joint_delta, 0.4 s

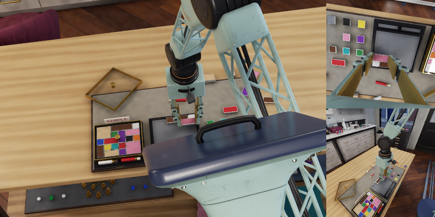R joints -19 45 110 0 25 20, 717 243 868, 0 0 -100, 0 100 0, 51. Torso joints 155. Base. Camera -291 300 2301, 60 1 -80, -9 -99 -8

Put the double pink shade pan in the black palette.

R498505501499494503497 B500500500
